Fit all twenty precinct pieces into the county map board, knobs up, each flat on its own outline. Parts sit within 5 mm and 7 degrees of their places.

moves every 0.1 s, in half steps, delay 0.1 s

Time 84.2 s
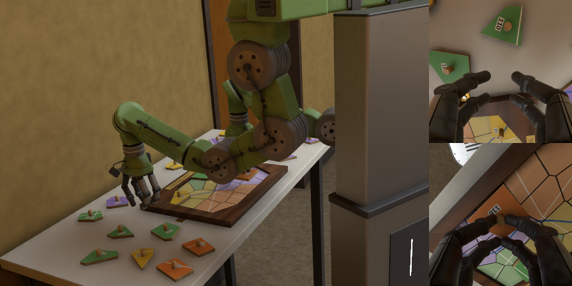C519 R509642605498600500405498470007t518489647i518513647m482506645r482494645e577606575 L430645559501600501419500559029t518523647i518478647m482477647r482522647e495605525

R502522499 L440498400498446501500
R503528498501502502500 L438498401498446501500
R503528498 L441502407498448501500
R502520499 L448504416498454501500
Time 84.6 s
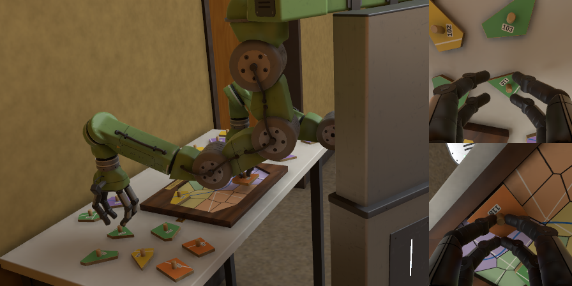C519 R510647605498600501404498471007t518489647i518513647m482506645r482494645e578609575 L417645537501600501402501521030t518523646i518477647m482477646r482523646e487605520

R503510500 L462510438498466501500
L478516462498478501500
L491516482
L499510493
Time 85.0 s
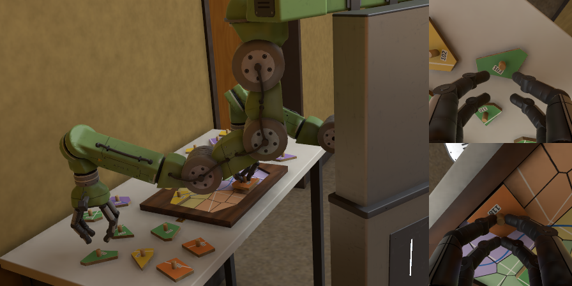C519 R509649605498600501404498471007t518489647i518513647m482506645r482494645e578610575 L409648525501600501400501498030t518523646i518477647m482477646r482523646e483606517

L503504500498500501500
hold
hold
hold
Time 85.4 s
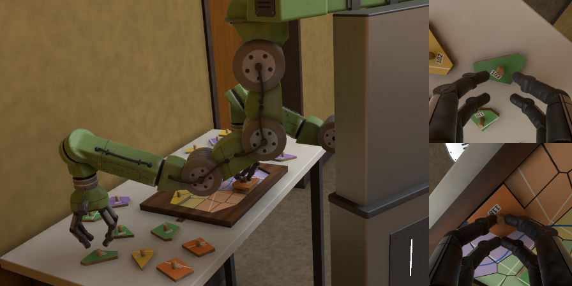C519 R510649605497600501404498471007t518489647i518513647m482506645r482494645e578610575 L409649525501600500400501498030t518523646i518477647m482477646r482523646e483606517

R502502499 L503510500501500502500t500495500i500505500m500504500r500496500
R503506498 L503520500
R503508498 L503524500t500495500i500505500m500504500r500496500
R503512500 L503522500t500495500i500506500m500504500r500496500e500520503
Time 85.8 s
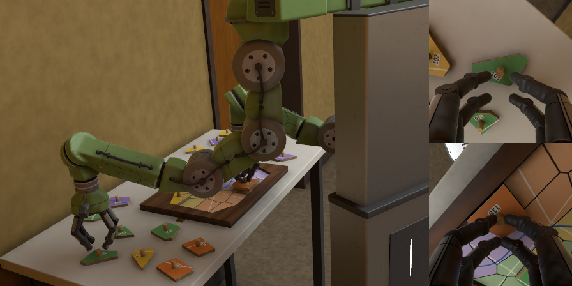C519 R510650605498600501404498471007t518489647i518513647m482506645r482494645e578611574 L409653525500600500400500498021t518519646i518481647m482480646r482520646e484608517

R503512500 L503514500t500495500i500506500m500504500r500496500e500516500
R504510499 L503506500t500495500i500506500m500504500r500496500
Lt500495500i500506500m500504500r500496500
Lt500498500i500503499m500504500r500496500
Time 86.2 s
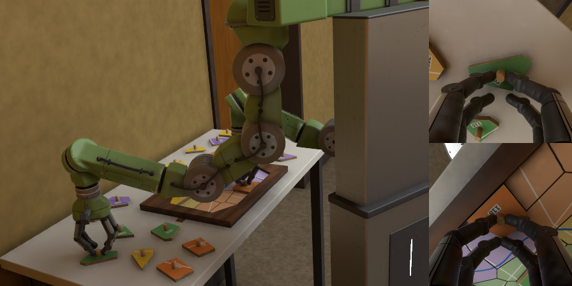C519 R510653605498600501404498471007t518489647i518513647m482506645r482494645e579613574 L409656525500600500400500498010t518513647i518487647m482485646r482515646e484610517

Lt500500499i500501499m500504500r500496500
Lt500501499m500504500r500495500
Lm500504500r500495500
Lm500505500r500495500
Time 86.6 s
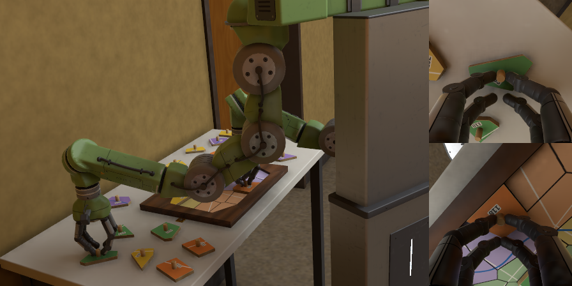C519 R510653605498600501404498471007t518489647i518513647m482506645r482494645e579613574 L409656525500600500400500498011t518514646i518487647m482489646r482510647e484610517

Rt500505498i500491497m500494498r500506498 Lm500505500r500495500
Rt500502499i500497499m500498499r500502499 Lm500505500
Rt500499500i500501500m500501500r500499500 Lt500497499i500505498m500504498r500496498
Rt500499500i500501500m500501500r500499500 L502494499t500495498i500507497m500506496r500494496
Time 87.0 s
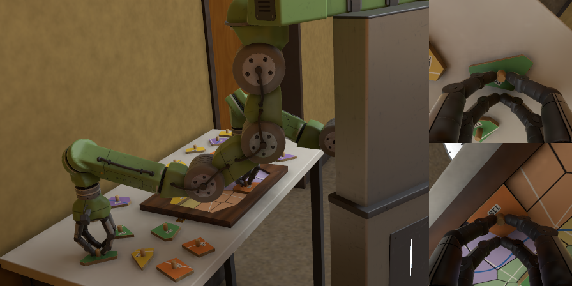C519 R510653605498600501404498471009t518488647i518514647m482507646r482493646e579613574 L409656525500600500400500498010t518514646i518488646m482493647r482507647e484610517

Rt500498500i500502500m500502500r500498500 L502484499t500497499i500505498m500503497r500496497
Rt500498500i500502500m500502500r500498500 L504464499t500497499i500505499m500504498r500496498
R503498498t500494500i500506500m500507500r500493500 L507448502
R503490498t500488499i500510499m500513500r500487500 L515442516500506500500t500496499r500495499
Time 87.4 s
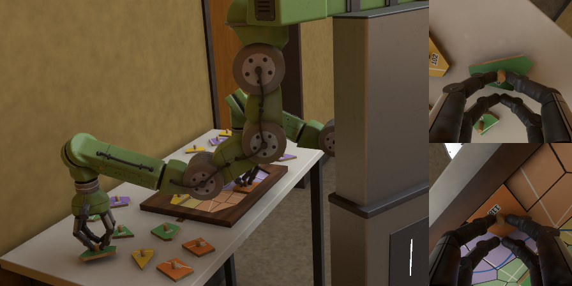C519 R510653605498600501404498471015t518485647i518516647m482510646r482490646e579613574 L410649526500600500400500498009t518514646i518489646m482493646r482506646e484608517

R503480500t500491500i500508500m500512501r500488501 L527448535500516500500i500506498m500506498r500494498
R506470505t500496500i500504500m500509501r500491501 L545468559500528500500t500495498i500507497r500493497
R511466511500502500500 L562486581499538498500t500494498i500508497m500508497r500493497
R521472527499506498500 L571496595499544498500i500509496r500492496
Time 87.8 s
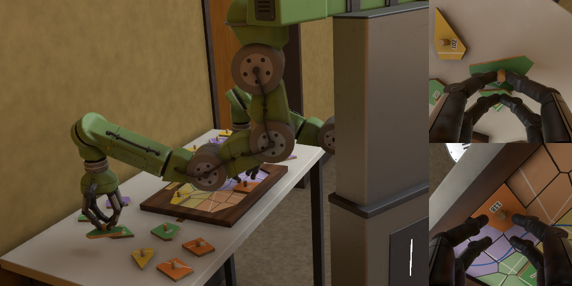C519 R511647606497600501404498472031t518477647i518523647m482522647r482478647e578610575 L418642538499600500402499517008t518513646i518489646m482493646r482506646e490604521

R534482547499512498500 L571498602500546500500t500493498i500510496m500509496r500491496
R546492566500516500500 L565498607502546499500
R552496576500518500500 L560500610502548499500
R556498583499520498500 L563500611502548499500
